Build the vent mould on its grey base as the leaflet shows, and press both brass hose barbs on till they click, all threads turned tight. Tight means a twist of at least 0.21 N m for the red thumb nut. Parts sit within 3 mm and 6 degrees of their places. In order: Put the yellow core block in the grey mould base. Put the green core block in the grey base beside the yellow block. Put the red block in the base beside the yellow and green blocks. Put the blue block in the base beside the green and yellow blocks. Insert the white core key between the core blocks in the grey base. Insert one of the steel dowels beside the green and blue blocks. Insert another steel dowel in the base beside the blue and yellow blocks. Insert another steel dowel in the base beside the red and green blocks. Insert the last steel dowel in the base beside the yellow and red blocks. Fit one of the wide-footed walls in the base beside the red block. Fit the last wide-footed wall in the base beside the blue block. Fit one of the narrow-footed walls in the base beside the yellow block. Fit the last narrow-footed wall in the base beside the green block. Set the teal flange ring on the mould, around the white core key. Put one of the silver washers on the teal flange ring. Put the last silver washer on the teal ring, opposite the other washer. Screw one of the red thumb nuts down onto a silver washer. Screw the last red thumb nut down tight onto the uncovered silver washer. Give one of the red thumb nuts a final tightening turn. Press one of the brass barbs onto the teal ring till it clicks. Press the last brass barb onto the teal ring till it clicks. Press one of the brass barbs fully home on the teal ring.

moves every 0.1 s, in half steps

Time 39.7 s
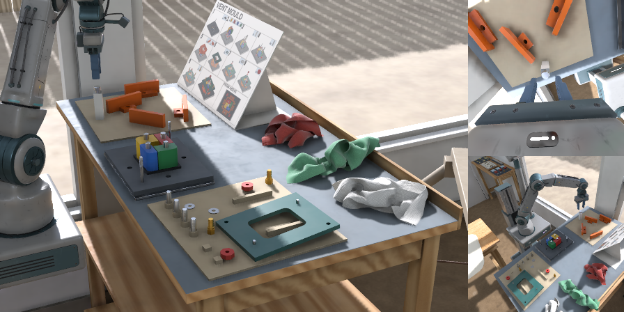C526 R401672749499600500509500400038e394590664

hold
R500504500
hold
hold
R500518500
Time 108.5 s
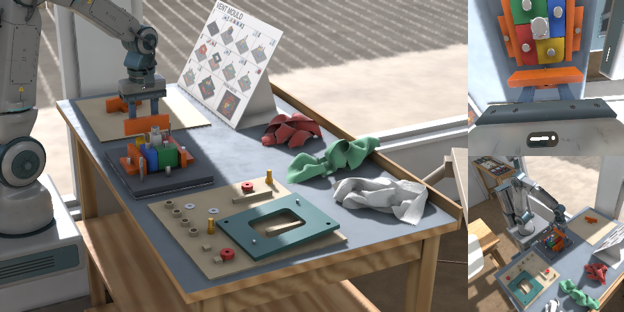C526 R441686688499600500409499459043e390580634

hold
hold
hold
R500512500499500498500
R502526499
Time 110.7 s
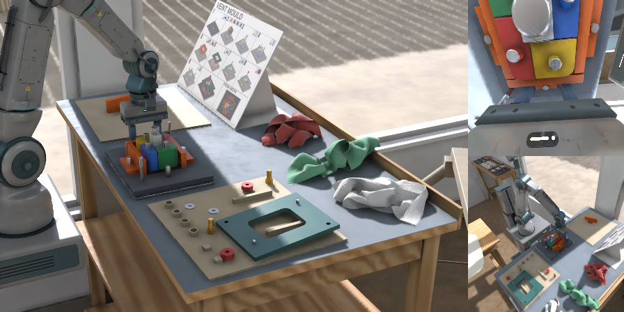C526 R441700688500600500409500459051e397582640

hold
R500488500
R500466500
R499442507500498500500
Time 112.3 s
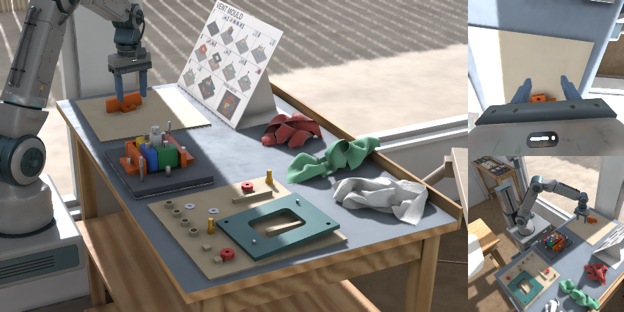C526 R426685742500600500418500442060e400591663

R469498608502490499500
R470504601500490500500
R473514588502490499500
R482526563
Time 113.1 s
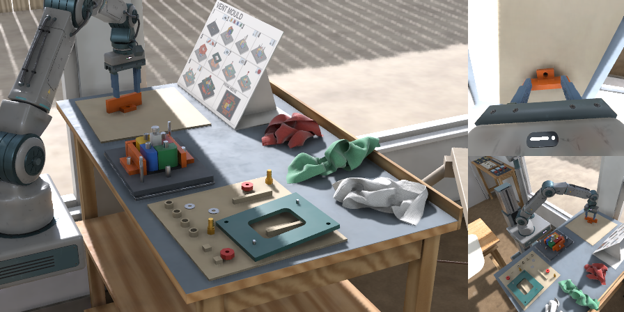C526 R419691764499600500423500436060e402604682

hold
hold
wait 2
R501518502
R501538502
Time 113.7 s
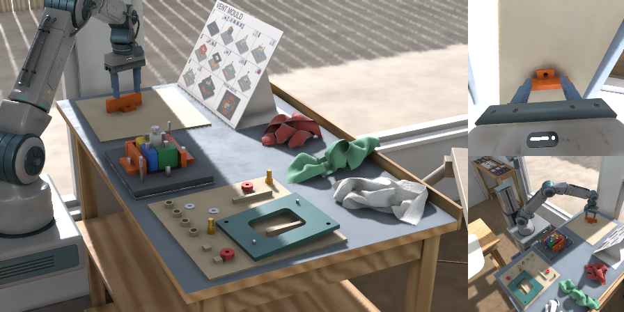C526 R419693764500600500423500436060e402605682

R501552502
R500550500
R500540500
R500530500
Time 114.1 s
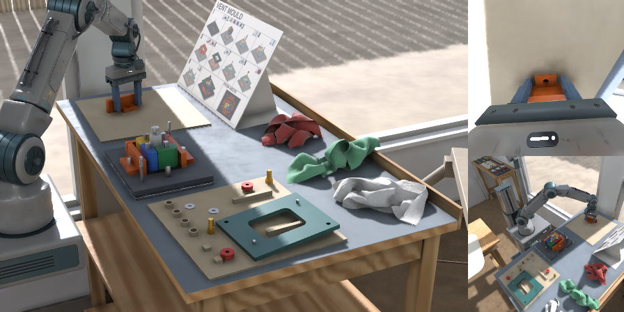C526 R419702764499600500424500436060e403608685

hold
hold
R500500500
R500500500500500500460
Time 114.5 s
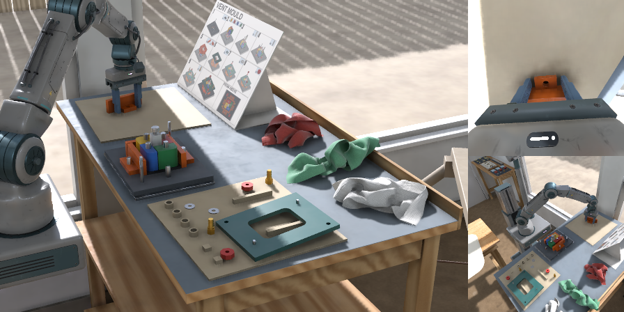C526 R419704764499600500423500436060e403608686

R500500500500500500460
R502498499500500500460
R502498499500500500490
R502498499500500500490
R499500498500500500490
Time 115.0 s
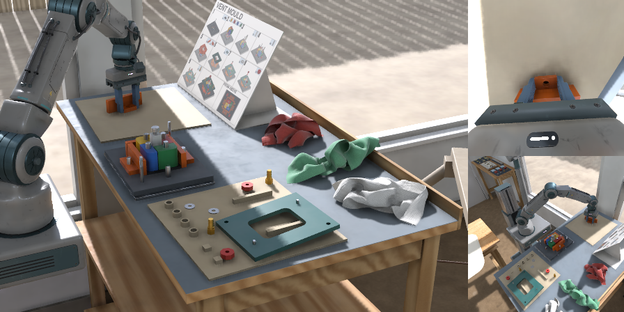C526 R420703764500600500423500436043e403608686

Re507500497
hold
hold
hold
hold
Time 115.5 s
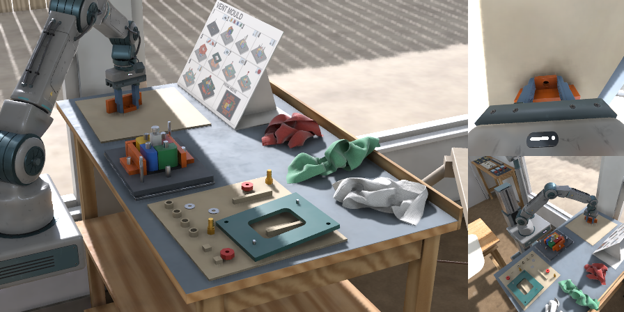C526 R419704764500600500423500436043e404608685

R500474500
R502448495500502500500
R509426472500504500500
R521424443500506500500
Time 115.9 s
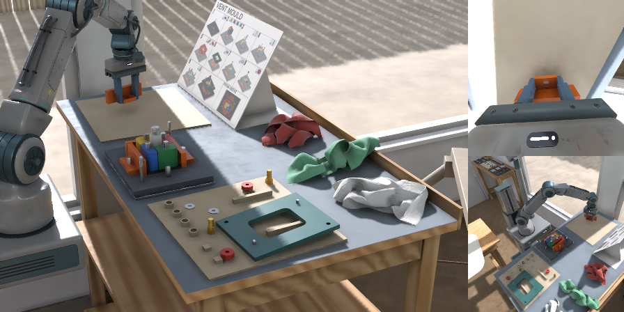C526 R420694761500600500422500437043e403605682

R532438414500506500500
R535458397500506500500
R538474389500506500500
R539476386500508500500
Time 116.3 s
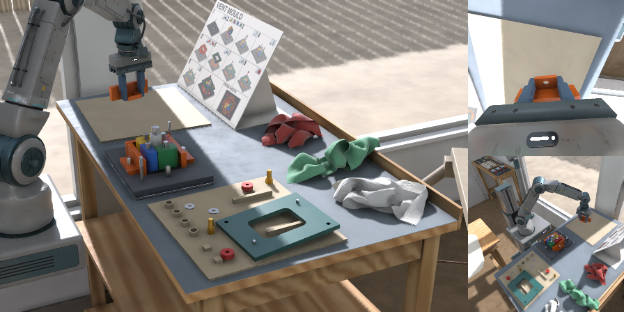C526 R428685741500600501420500440043e401593666

R541476386498508501500
R539476386498508501500
R539478386498506501500
R537476385500506500500
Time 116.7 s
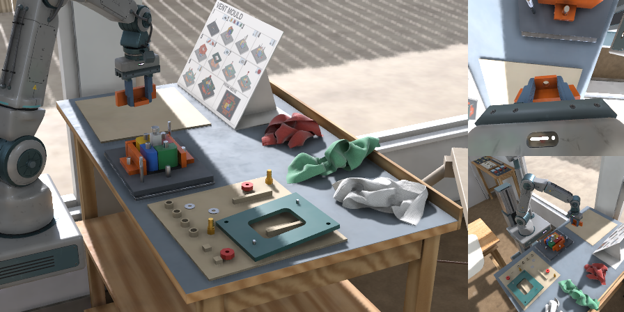C526 R435681718500600500417500444043e398585650

R539476386500506500500
R539476386500508500500
R539478386498508501500
R539476386498508501500
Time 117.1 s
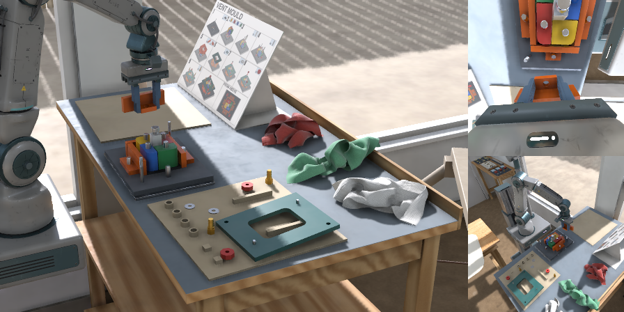C526 R443676695500600500414500449043e391580636

R540476388498506501500
R539476386500506500500
R539478386500508500500
R539478386500508500500
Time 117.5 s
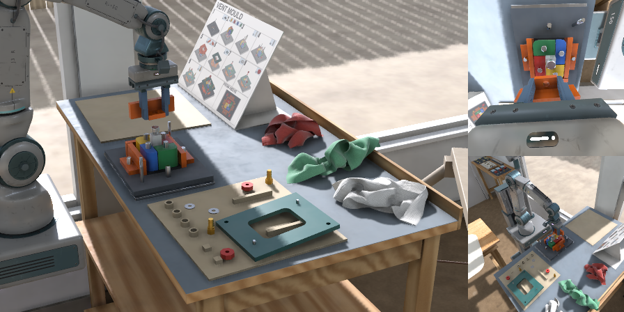C526 R451672673499600501412500453043e385578627

R538480389497506499500
R537484392497506499500
R532510405500506500500
R527538422500506500500
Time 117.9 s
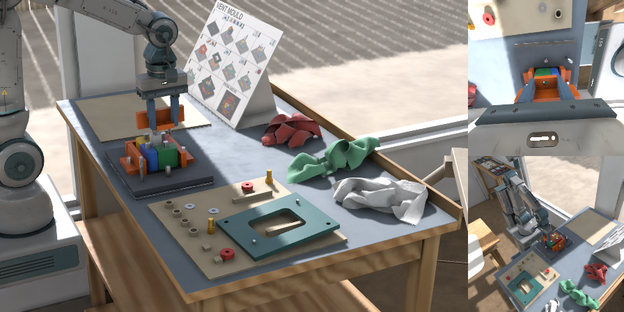C526 R458671652500600501410500457043e382578622

R517564453
R508572479499504498500
R501566497
R500550500
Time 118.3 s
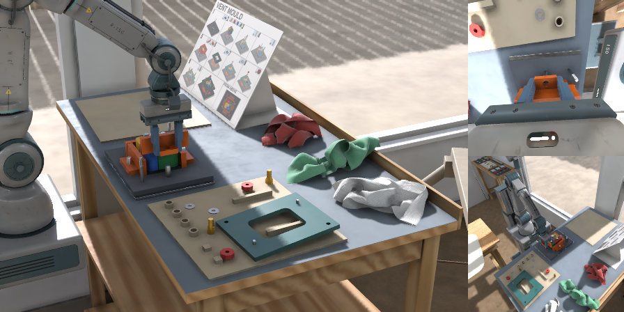C526 R459685648500600500409500459043e388578625

R500526500
R500508500
hold
hold
hold
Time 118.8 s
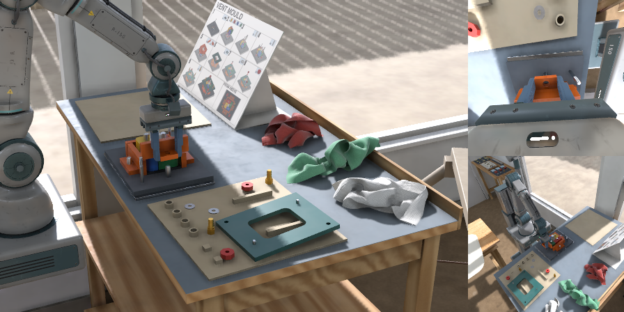C526 R459687648500600500409500459043e389579625

R500514504
R499526507501498502500
R498528510
R498520505
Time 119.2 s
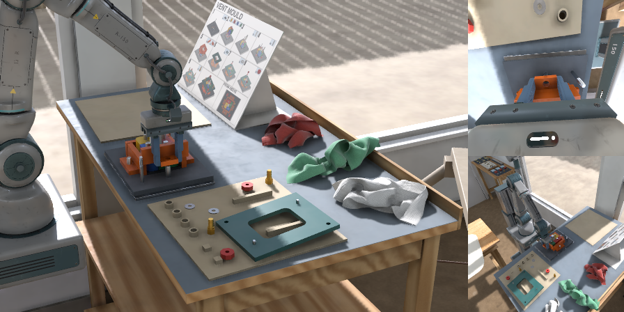C526 R459691649499600501409500458043e392579627

R499516503
R500518500
R500524500
R500528500
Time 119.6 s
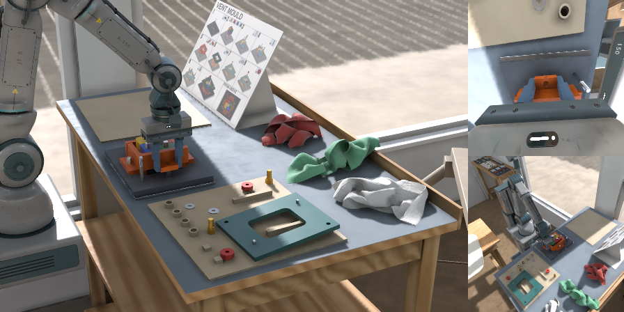C526 R459696649500600501409500458043e394580628

R500526500
R500520500
R500512500
R500510500
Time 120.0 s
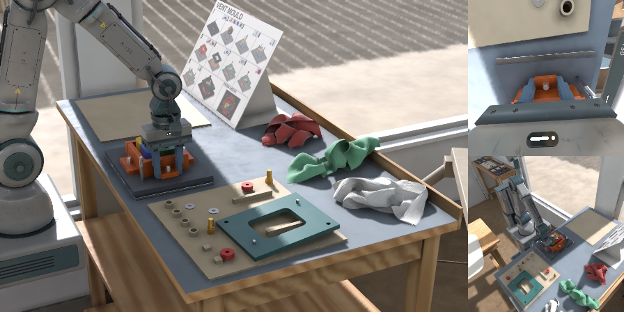C526 R459700649500600501409500458043e397580630

hold
hold
hold
R500502500500500500510
R500502500500500500508
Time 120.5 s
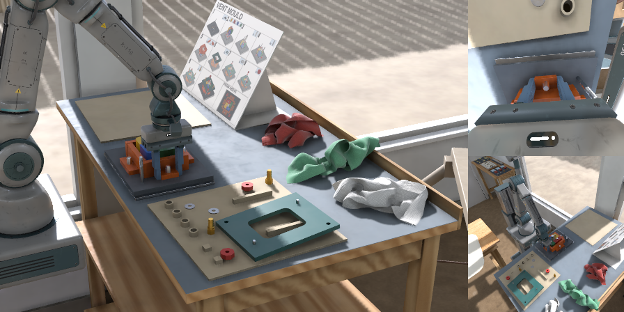C526 R459700649500600501409500458053e398581630

hold
hold
R500486500
R500464500
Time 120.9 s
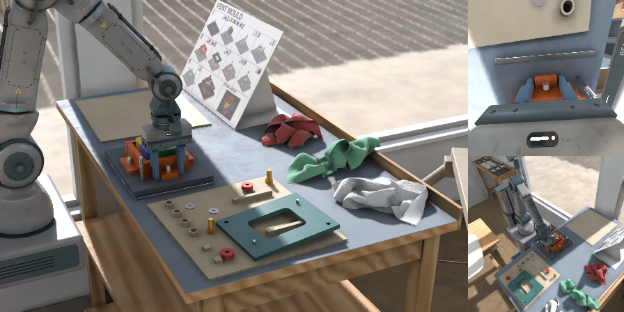C526 R459699649500600501409500458051e398581630

R500436500500498500500
R500418500500492500500
R505416496500482500507
R513424490499468498500
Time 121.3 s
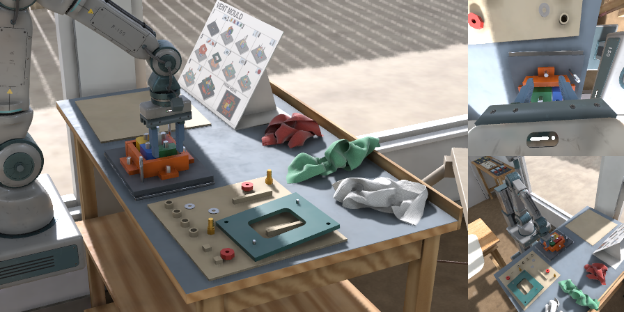C526 R459683649500600501413500450058e389579625

R528442479499462498500
R541462469501458497500
R548484461502458499500
R553498457500458500500
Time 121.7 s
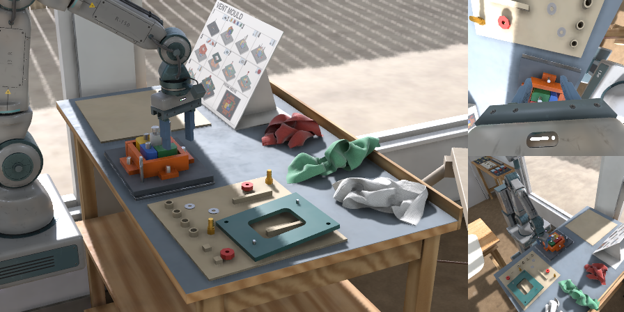C526 R467676643501600501431502428058e389579624

R554506454499460498500
R555510456499458498500
R553512457501458497500
R553512457501458497500
